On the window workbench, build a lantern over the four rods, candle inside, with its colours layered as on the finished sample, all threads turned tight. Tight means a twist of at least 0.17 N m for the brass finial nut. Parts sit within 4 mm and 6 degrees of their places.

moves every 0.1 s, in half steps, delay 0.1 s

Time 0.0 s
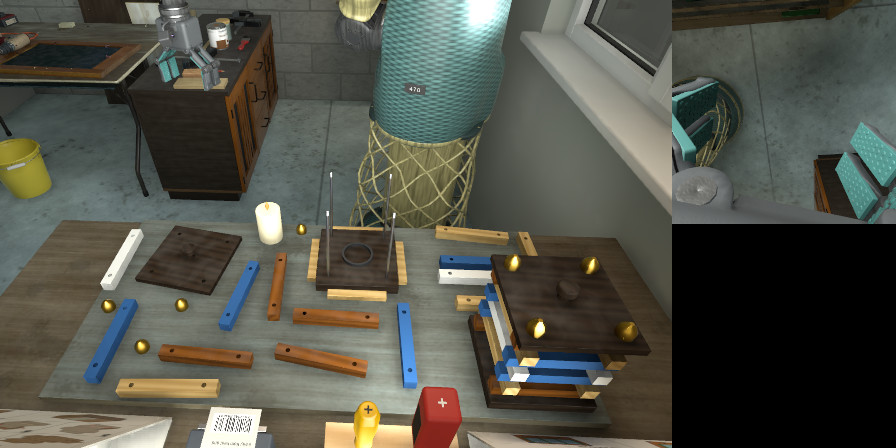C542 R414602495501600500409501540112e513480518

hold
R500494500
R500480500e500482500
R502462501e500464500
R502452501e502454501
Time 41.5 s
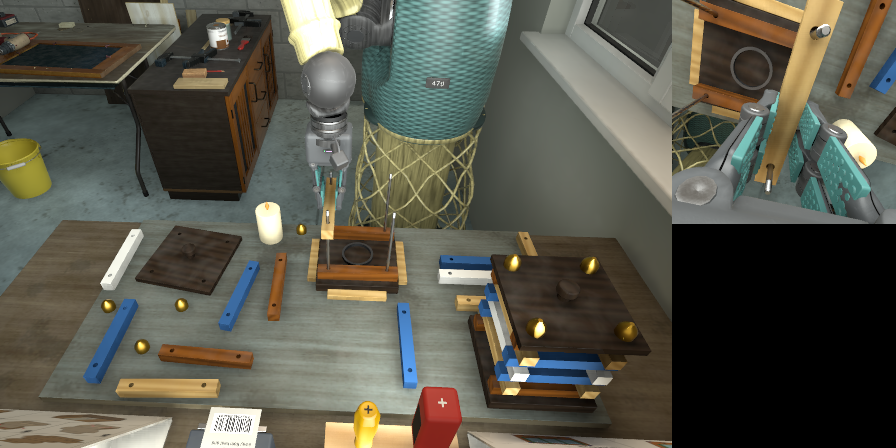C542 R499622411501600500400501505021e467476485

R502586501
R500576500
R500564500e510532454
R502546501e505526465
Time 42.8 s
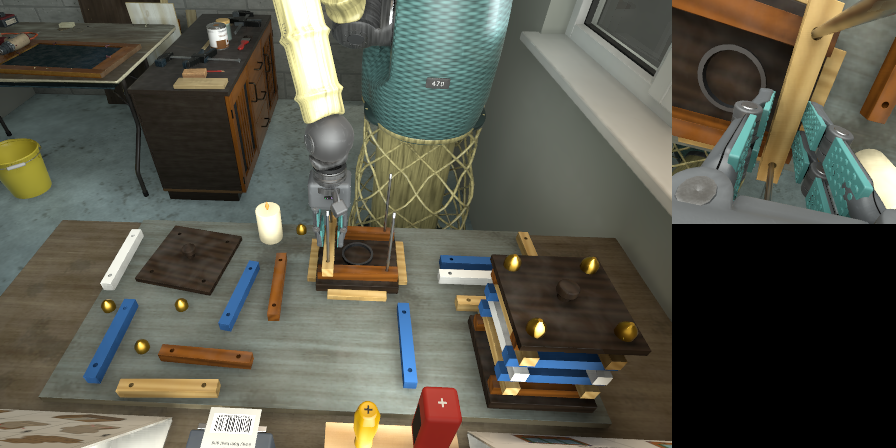C542 R499646411501600500400501505029e472486467

R502398501
R504392500e474458578
R512392500e479464574
R530398498
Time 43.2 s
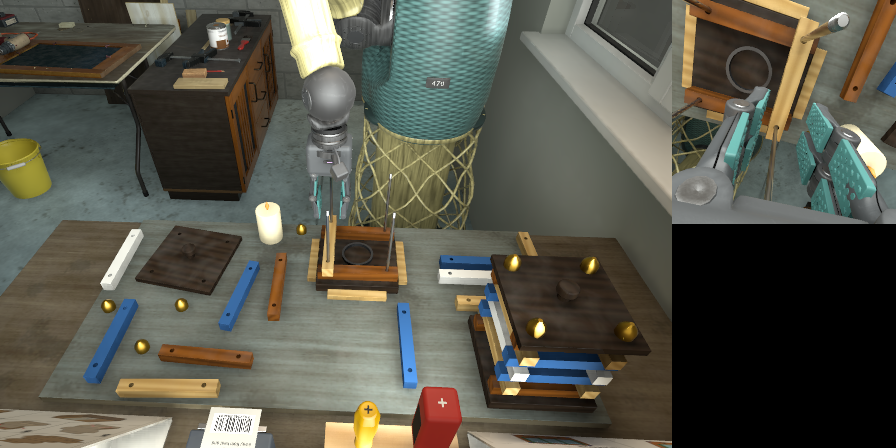C542 R499625411501600500400501505039e468476483

R552410497
R580438496
R601468497e556482490
R608498497e564492469
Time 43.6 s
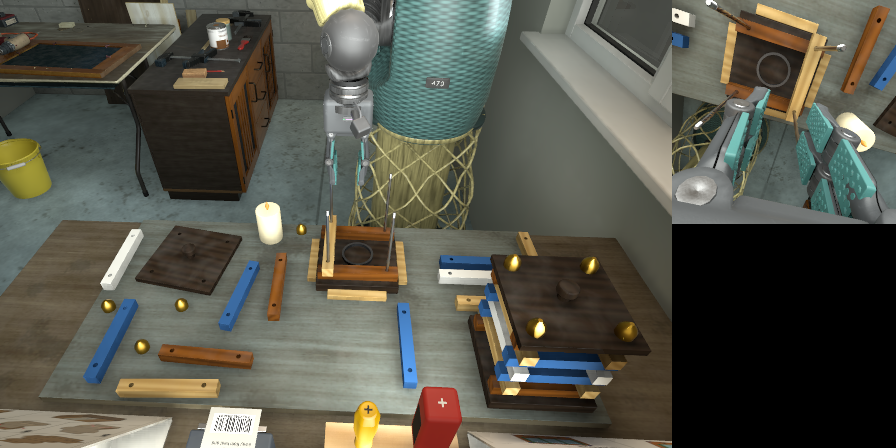C542 R507607411501600500400501505039e472469493

R608516497e570498459
R608528497e575504452
R608532497e576506454
R608532497e578510455
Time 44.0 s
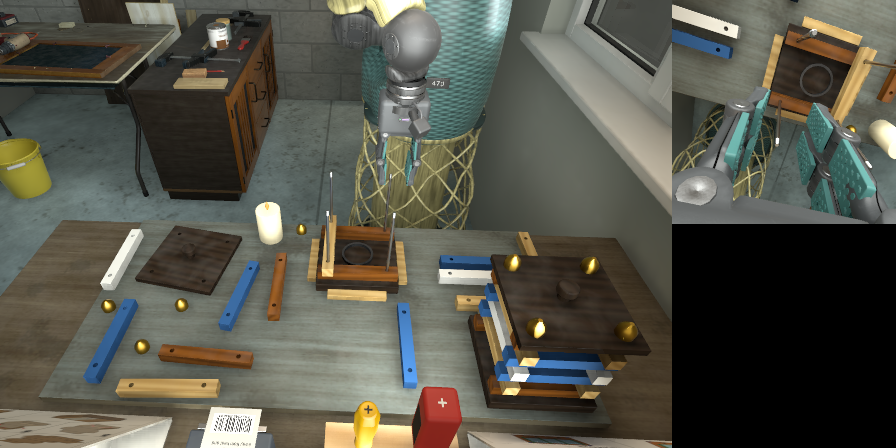C542 R532608411500600500400500505039e488468485

R608532497e579512457
R608532497e580516458
R608532497e581518461
R608532497e582520464
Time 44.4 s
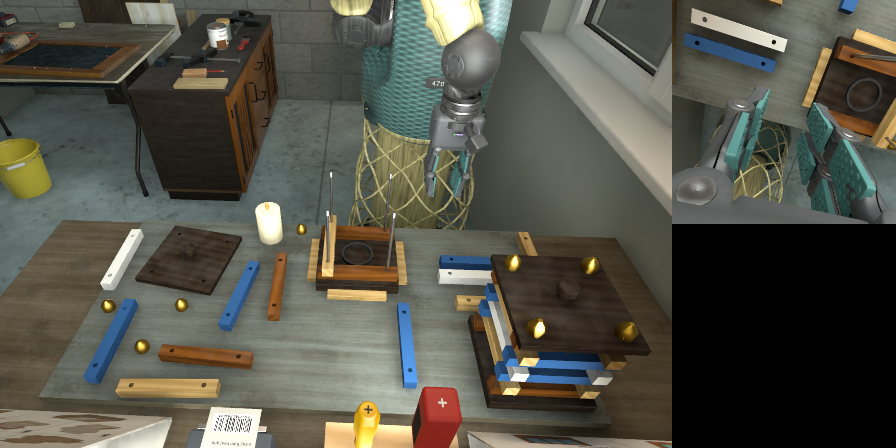C542 R553614410500600500400500505039e506470476

R608532497e581522466
R608532497e581526468
R607534499e582528471
R605536498e581532473
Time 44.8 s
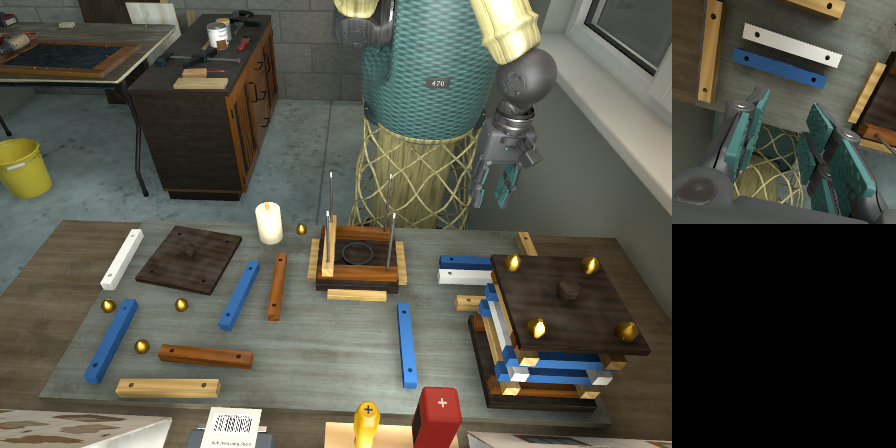C542 R579621410500600500400500505039e525475469

R601542497e582538471
R594556497e576546465
R584568498e552558450
R562580499e523568437
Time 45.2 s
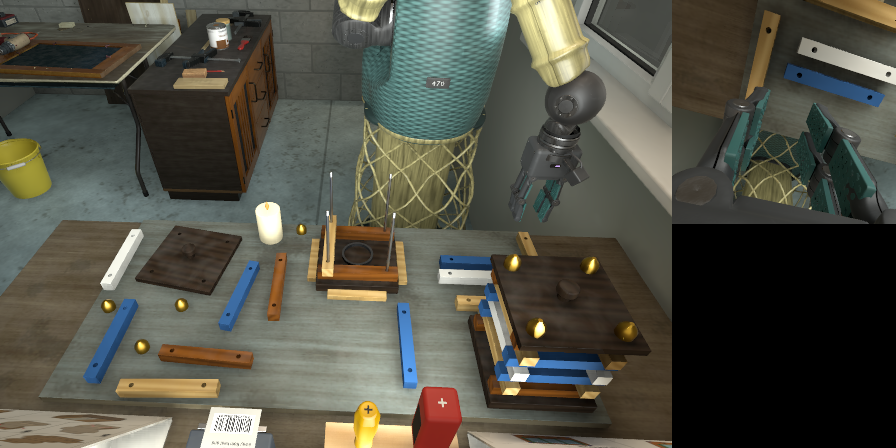C542 R598629409500600500400500505039e543483463

R536586499e520566442
R517576499499502497500e512554455
R506556501e501542465
R499530502e494524480
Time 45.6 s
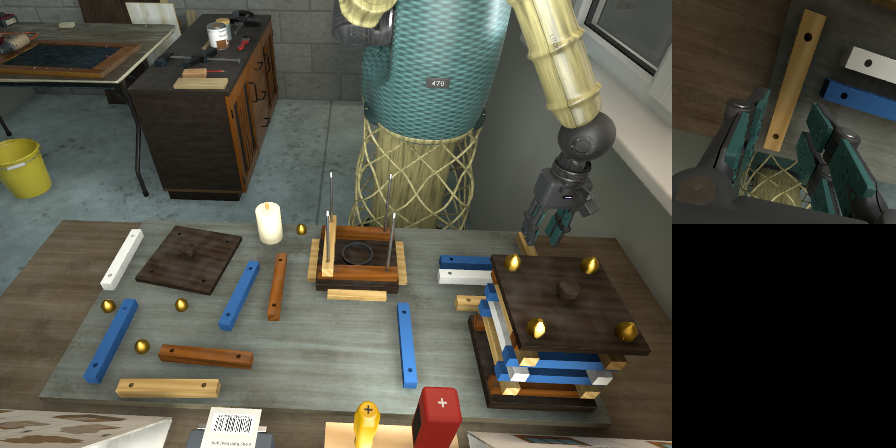C542 R610647409500600501400500505039e548497451

Re497508493
hold
hold
R498518499
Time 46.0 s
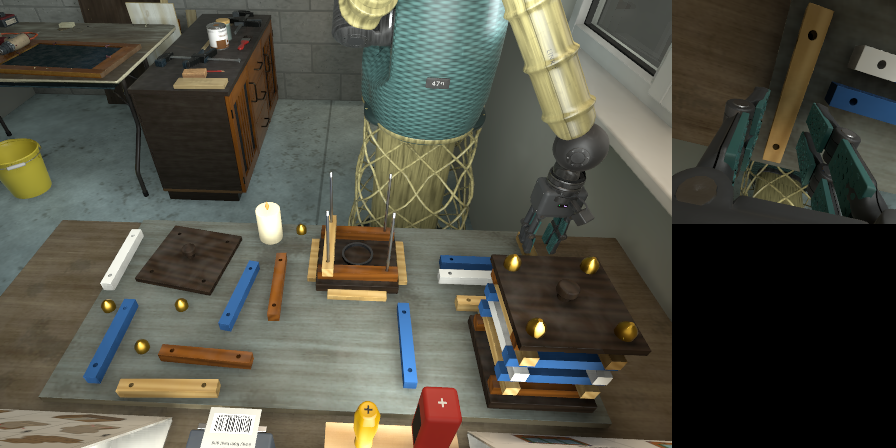C542 R610651409501600500400501506039e547499449

R494536499499498502500e499526478
R496540500e492534471
R498530499
R500516500
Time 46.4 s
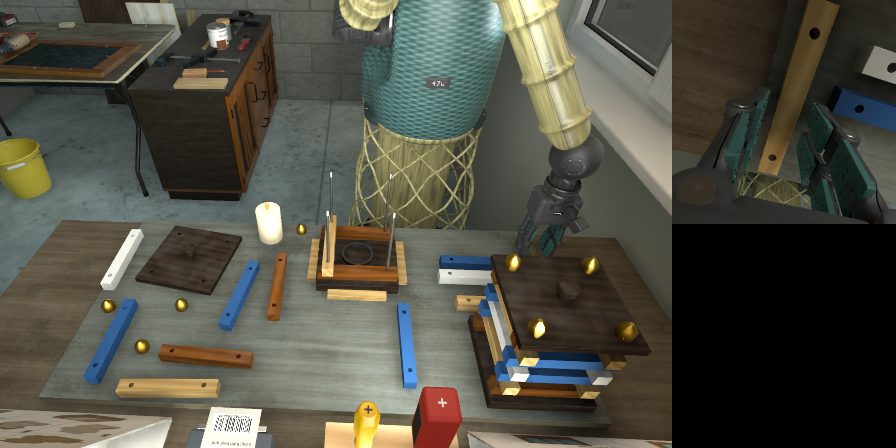C542 R609657409500600500400500505039e547504445

hold
hold
R500500500500500500462
hold
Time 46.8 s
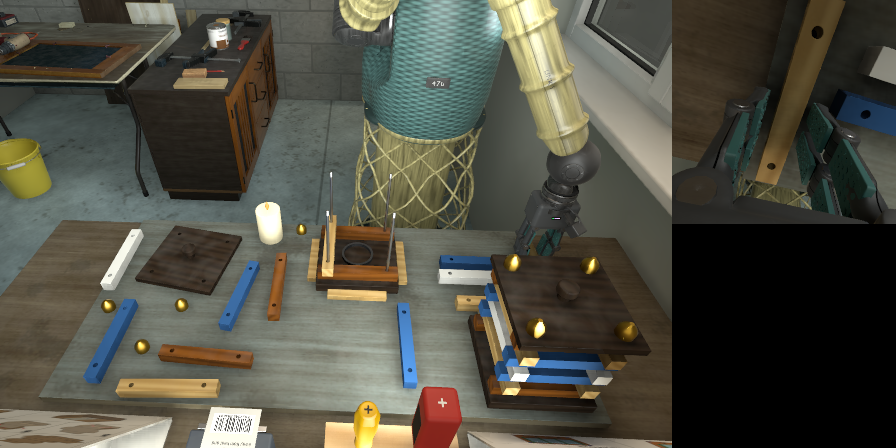C542 R609659409500600500400500505039e547505444

hold
hold
hold
hold
R500472500
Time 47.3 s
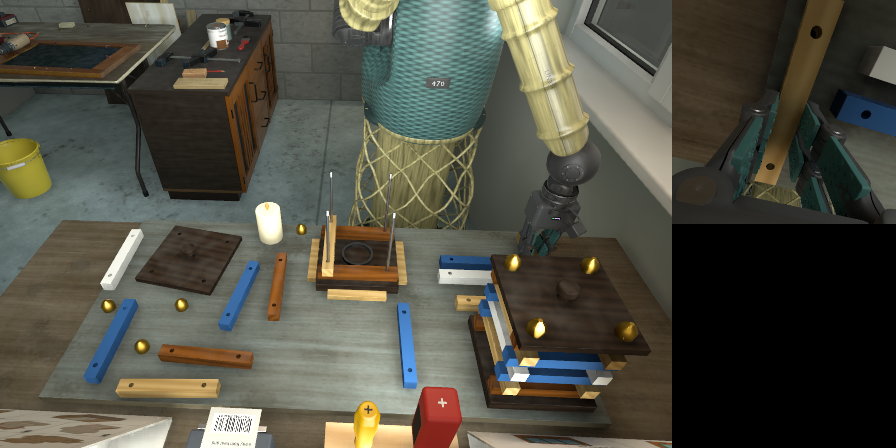C542 R609659409500600500400500505021e547505444

R496442500
R480418502e449452525
R466410502
R445414501
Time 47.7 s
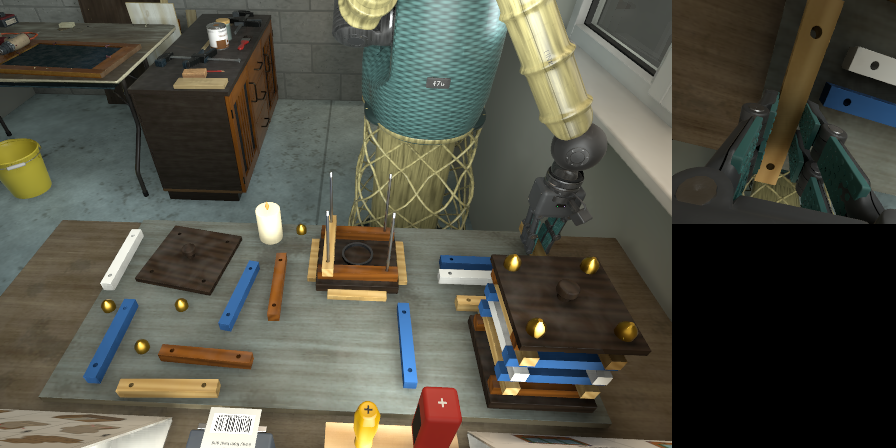C542 R608649409500600499400500505021e542499448

R429424500
R419434501e409458528
R412442501
R406448500
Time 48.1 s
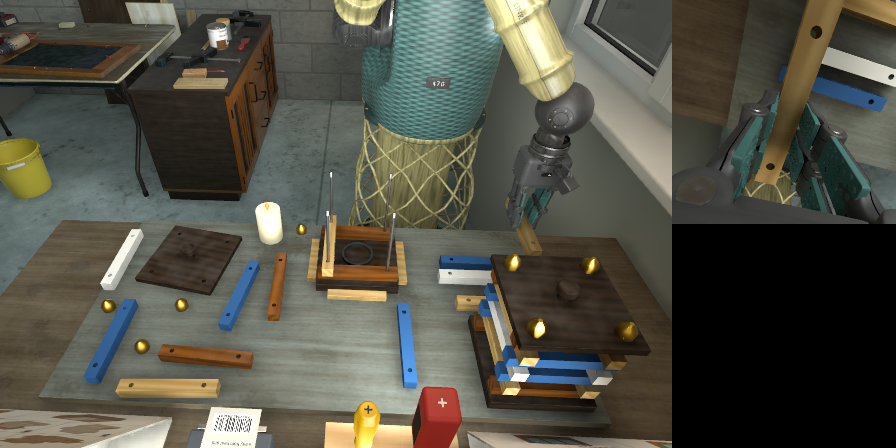C542 R594632409500600499400500505021e524488455

R405452502
R405454502e411474536
R405454502e408480537
R401454499e410482542
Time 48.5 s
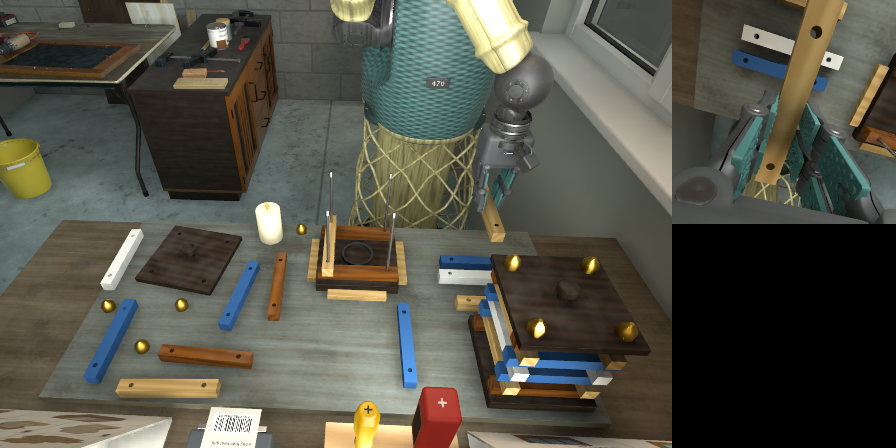C542 R573621409501600500400501505021e505480463

R403454500e414484547
R405454502e417486549
R405456502e420490549
R406462500e424494546
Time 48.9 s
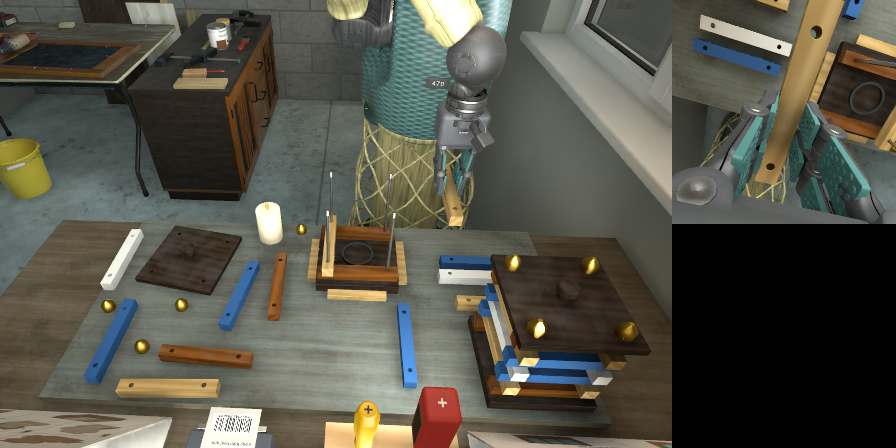C542 R552611409501600500400501505021e485477473

R413472500e434498541
R436496500e457504523
R462514500
R487514499
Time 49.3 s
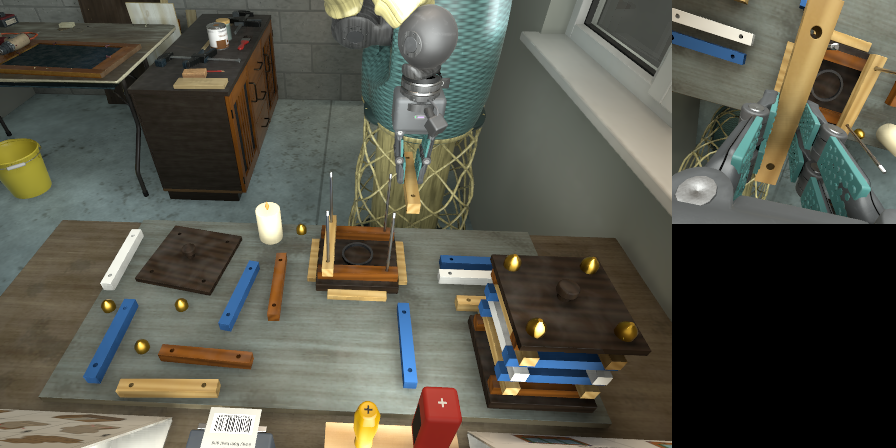C542 R534606409501600500400501505021e470477481

R498504499
hold
hold
R500500500
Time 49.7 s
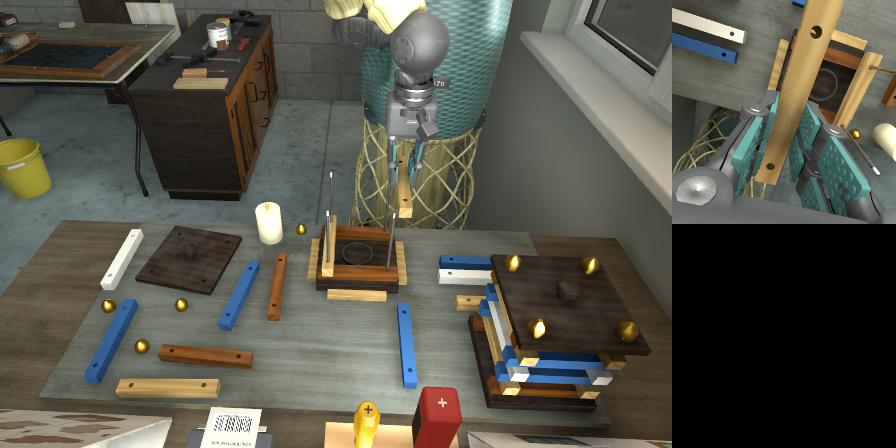C542 R532607409500600500400500505021e470477481

R497502501
R493502500
R490502501
R490504501
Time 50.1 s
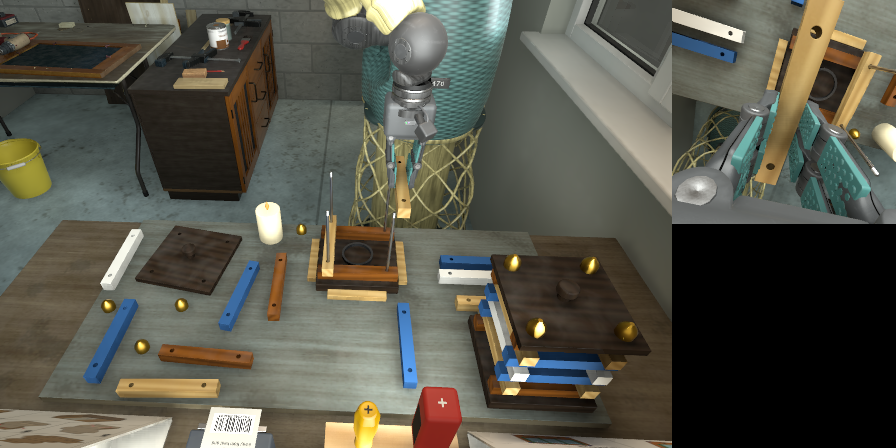C542 R531608409500600500400500505021e469477481

R489504503
R489502503
R492502502
R496506500
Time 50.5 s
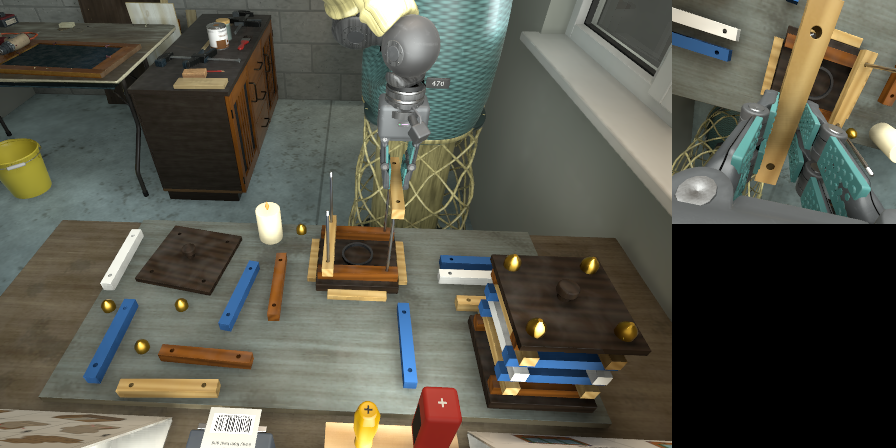C542 R529609410500600500400500505021e468477482

R498510499
R500510500
R502510501
R502510501
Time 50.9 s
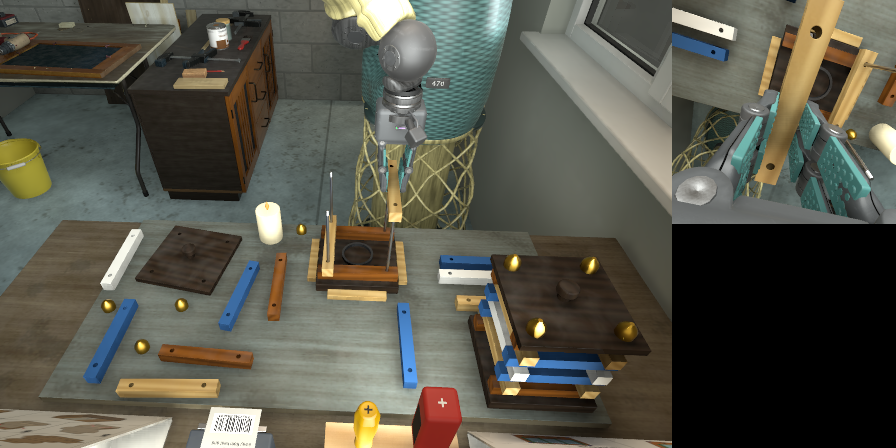C542 R528611410500600500400500505021e468478481

R500512500
R500512500
hold
hold
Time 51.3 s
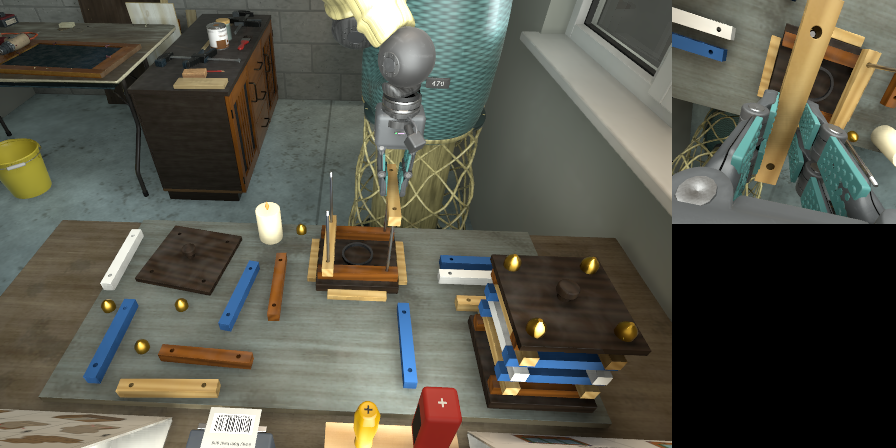C542 R528613410500600500400500505021e468478479

hold
R502522501e498512485
R502548501
R501570498
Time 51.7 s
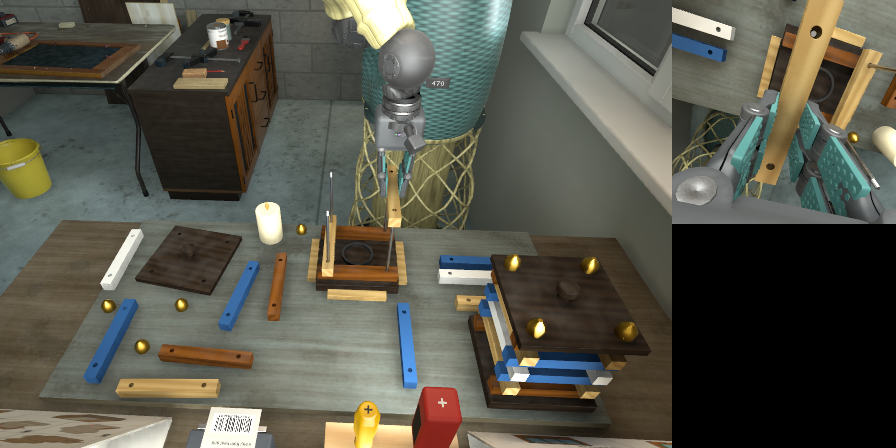C542 R528615410500600500400500505021e468479478

R501580498
R502588501e524532447
R499588502
R499578502
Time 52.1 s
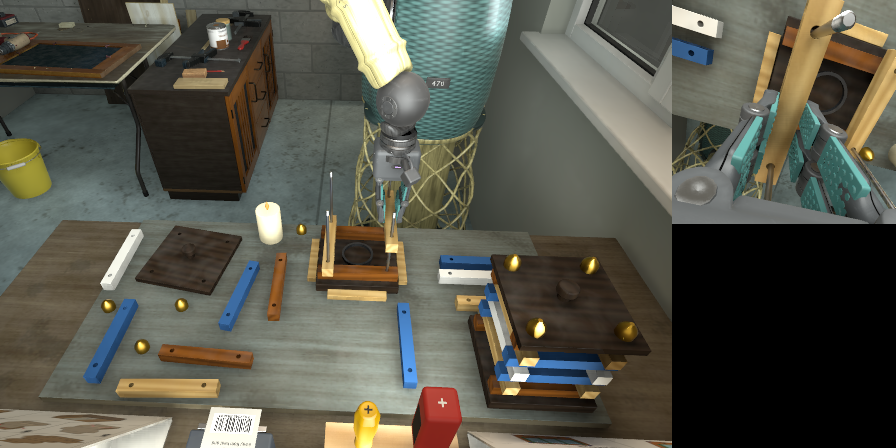C542 R529629409500600500400500505021e474485468

R502562501
R502544501
R502530501500500500510
R500516500500500500508
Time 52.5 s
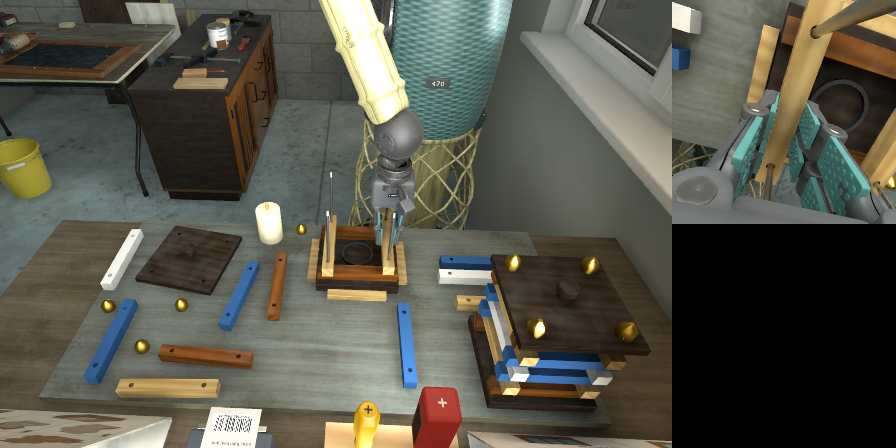C542 R528645410500600500400500505021e480491459

hold
hold
hold
hold
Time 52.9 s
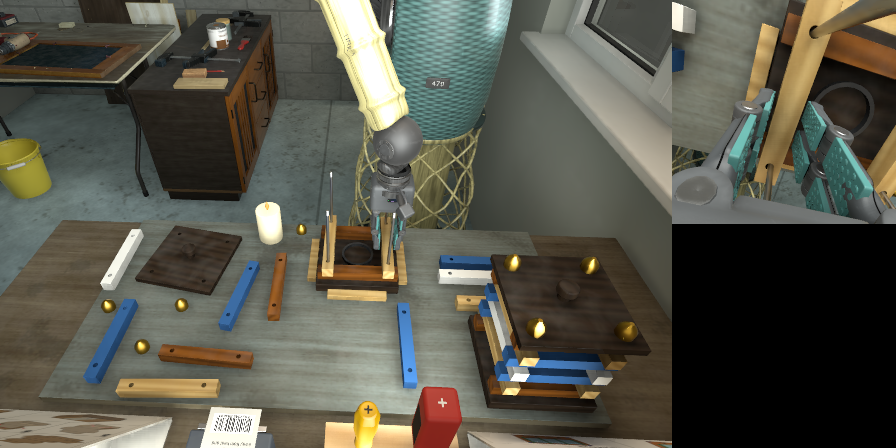C542 R528648410500600500400500505030e481492457

R500470500e478488519
R500436500500500500509
R500408500
R501396498e460462564
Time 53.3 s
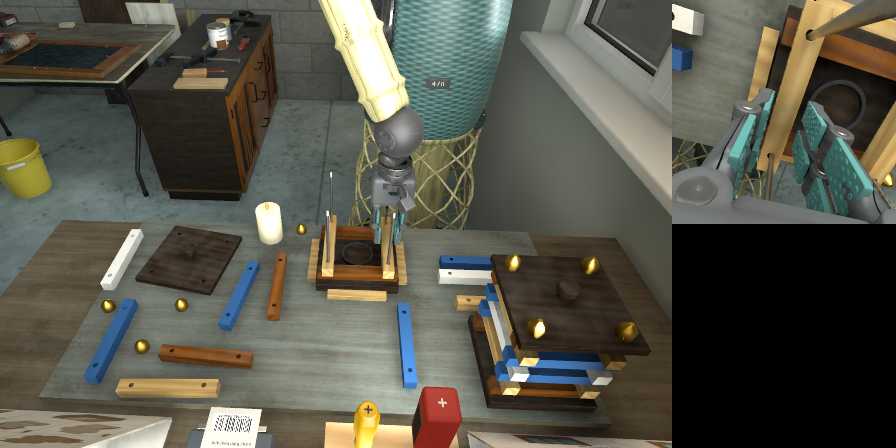C542 R528642409500600500400500505036e477489462

R503392488e457468561
R503394473e466476550
R505404454e480488528
R508418432
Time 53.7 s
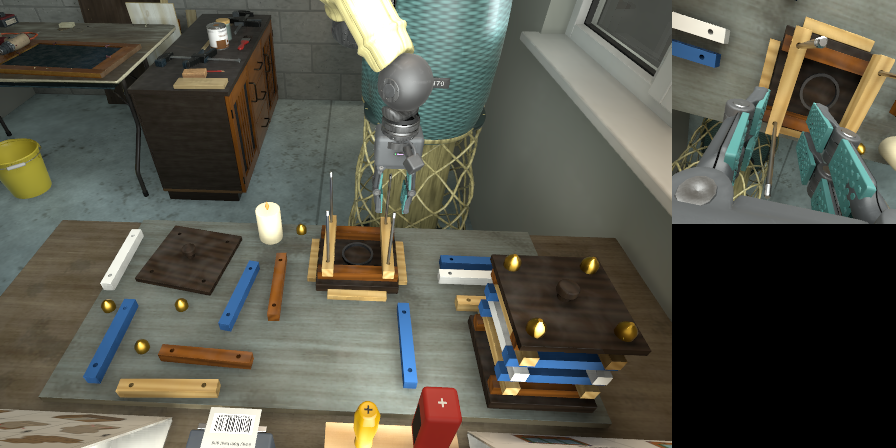C542 R529619407500600500400500505039e470482474

R511442410
R513466397
R513490390e524540439
R511508389e525550431
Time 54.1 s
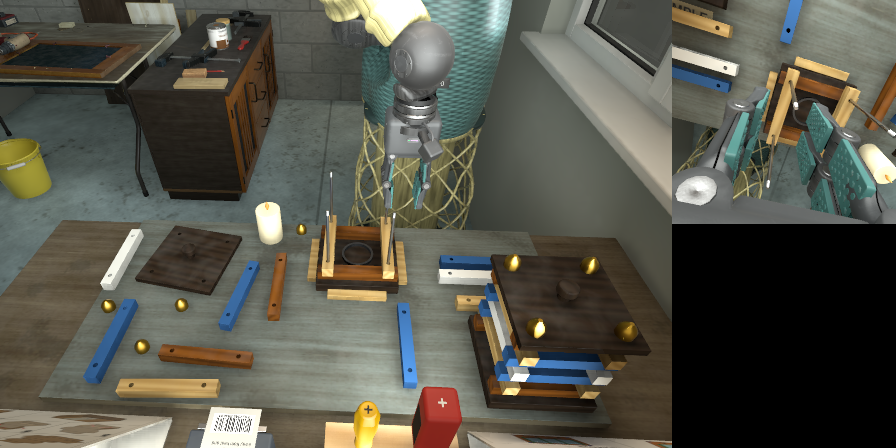C542 R531605389500600500400500505039e471483471

R510530393e530554426
R511550403e532558426
R510576424e529562431
R507594443e525564438
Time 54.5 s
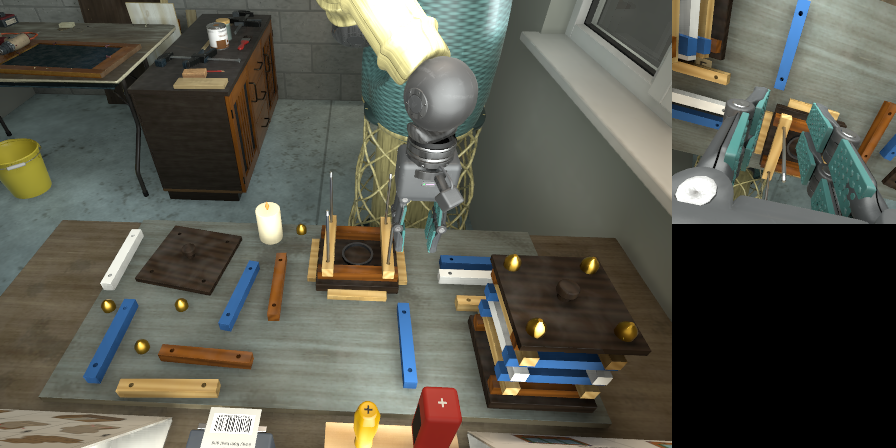C542 R533610367500600501400500505039e477495455

R502606466e520560446
R501612484e514556455
R501610494e513552461
R503602499e512548465
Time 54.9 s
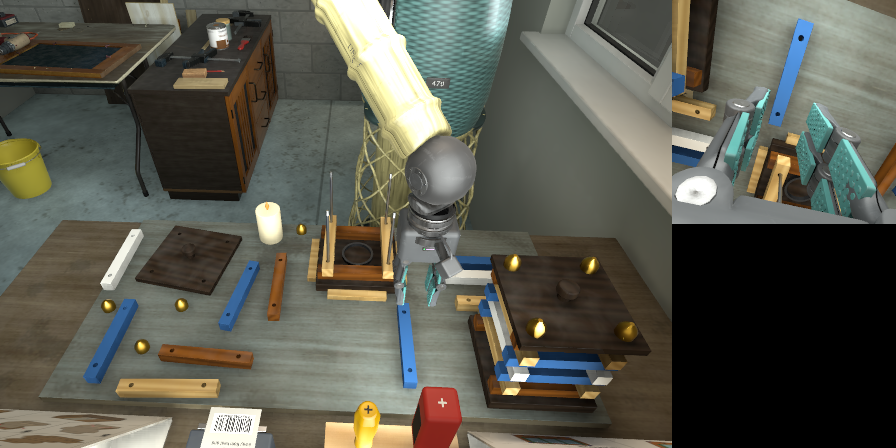C542 R534632358500600501400500505039e482509443

R502582501
R499560502
R499530502
hold
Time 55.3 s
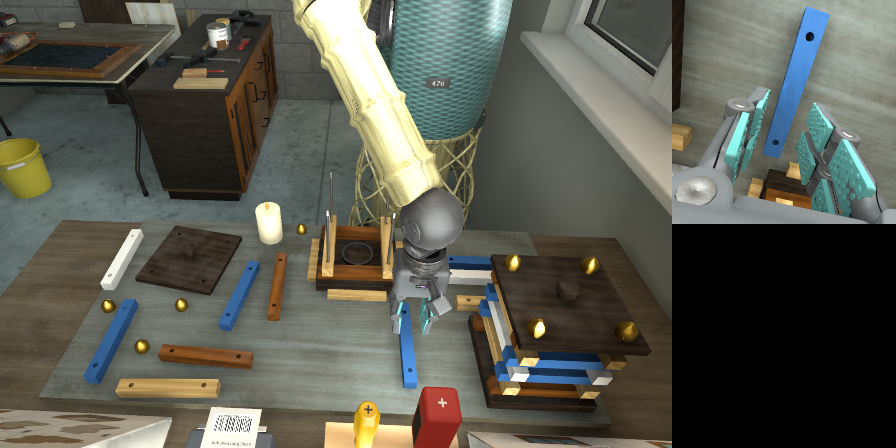C542 R534650358500600501400500505039e484517437

R502498501
hold
R500502500
R498518499
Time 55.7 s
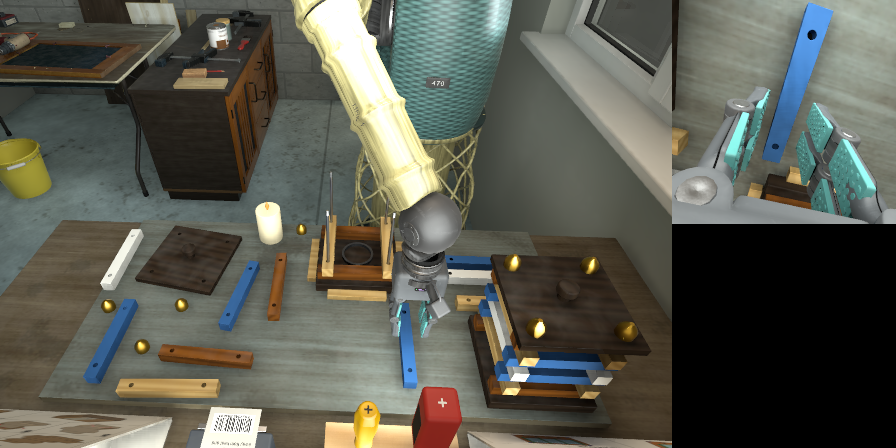C542 R534651358500600500400500505039e484518437

R497534498
R498538499
R500532500
R501516503
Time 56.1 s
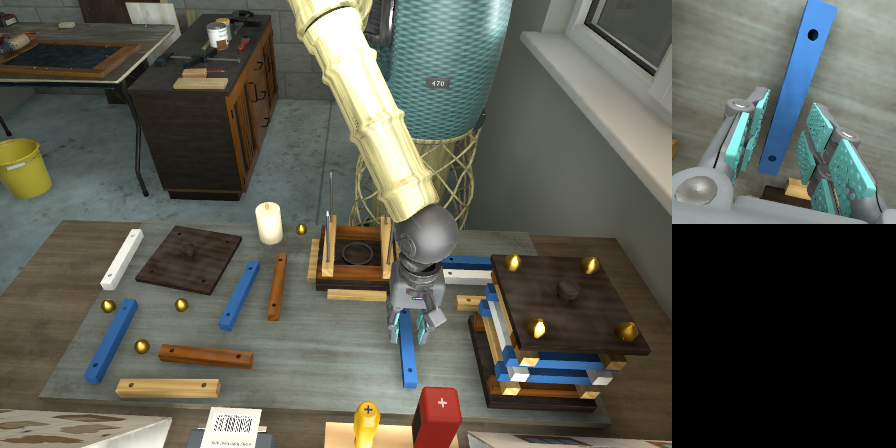C542 R534657358500600500400500505039e485521435

R501504503
hold
R500500500500498500462
hold
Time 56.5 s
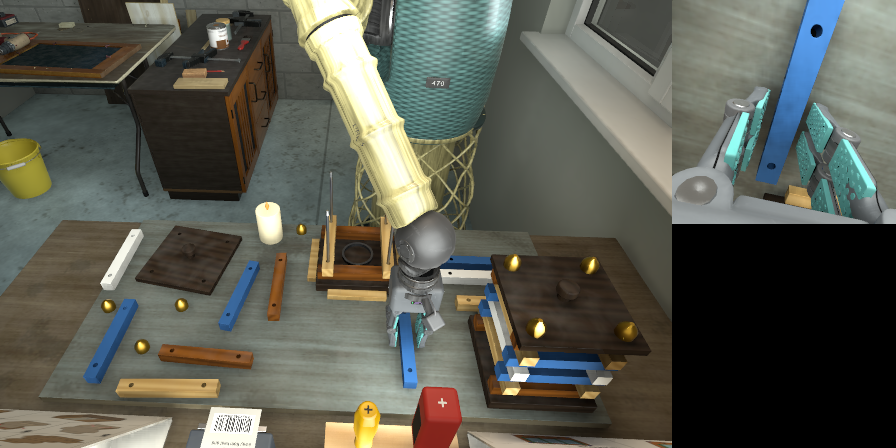C542 R533659358500600500400500505039e486522434

hold
hold
hold
hold
R500470500e491486511
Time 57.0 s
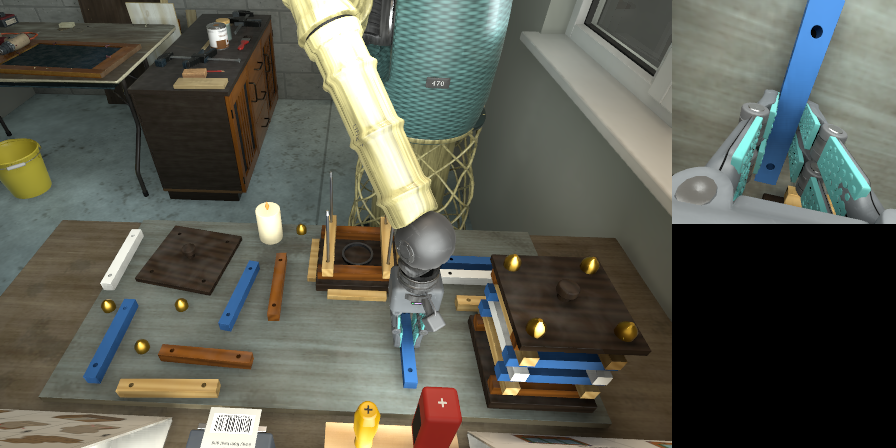C542 R533659358500600500400500504021e486522434

R500442500500498500500e484470521
R500420500500488500500e479462527
R502414501500474500500e476466527
R501412498500466500500e472468530
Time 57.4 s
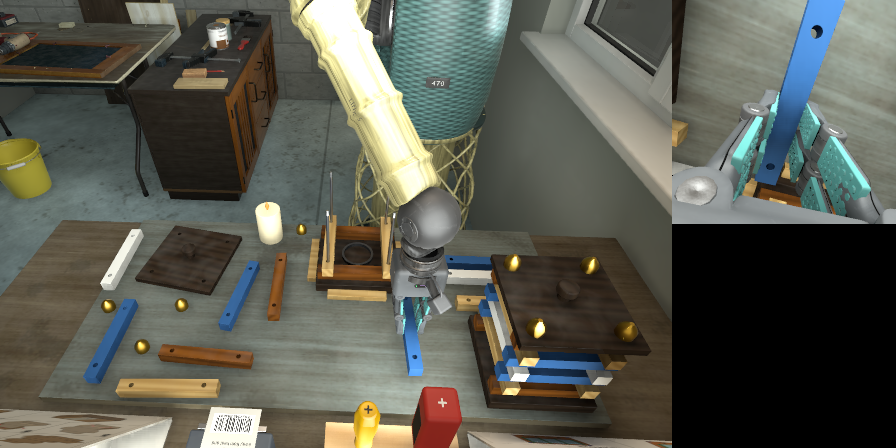C542 R533646358500600500400500497021e483517438

R499414502502464501500e471472527
R499412506502464501500
R497414512500464500500
R493418522500464500500
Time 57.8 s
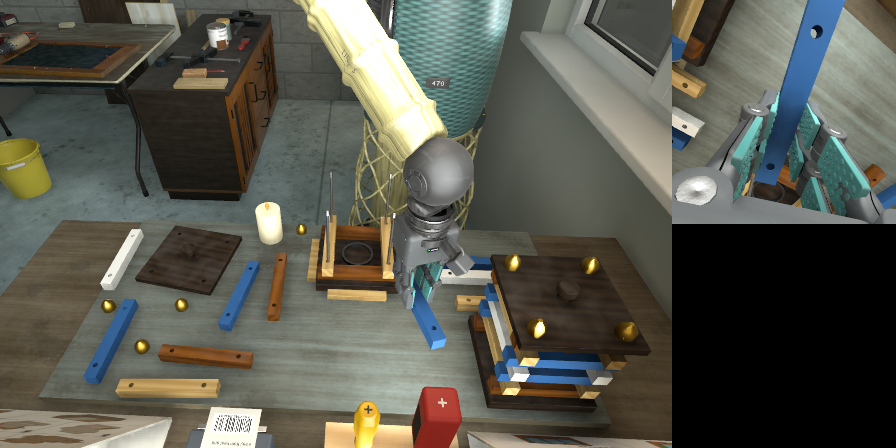C542 R533627359500600500404500471021e477510444

R489422533500464500500e457472542
R485432547503464499500
R479442560503464499500
R477456571500464500500
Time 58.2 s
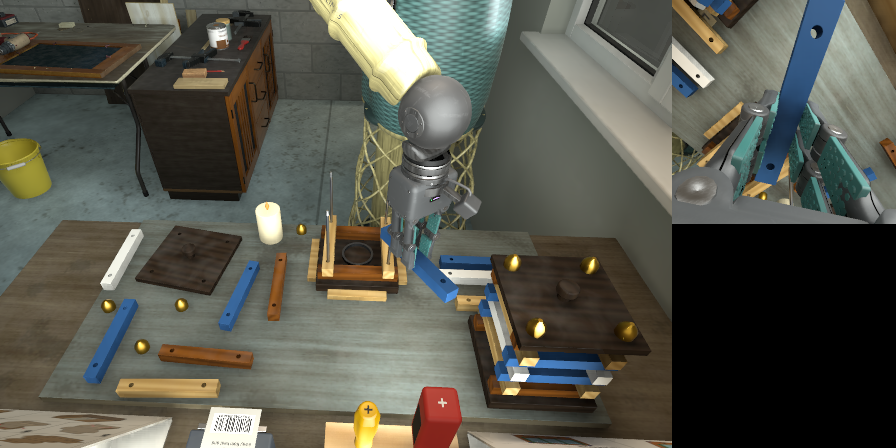C542 R530612367500600500416500446021e468503453

R477468575500464500500
R474478578502464501500e439488552
R473486580503466499500e437496552
R471494583503466499500e438498553
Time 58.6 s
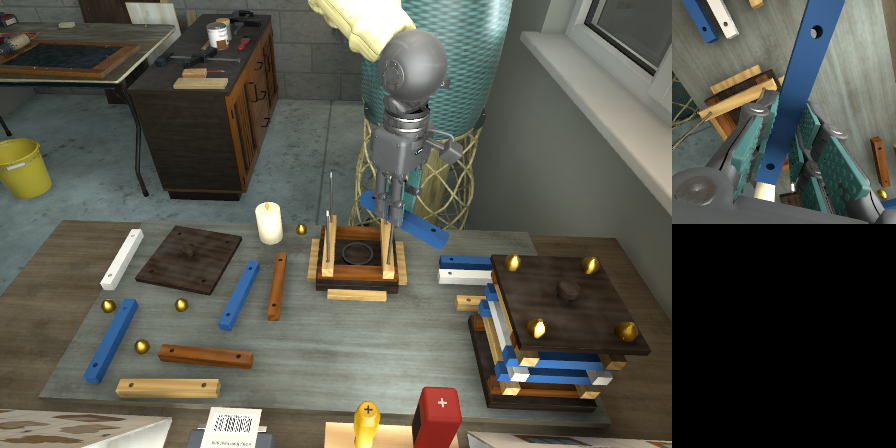C542 R525605384500600499434499425021e456498465

R471494583502464501500e440500554
R473492585502464501500e442504555
R474494583503464499500e441506557
R474496583503464499500e441510557
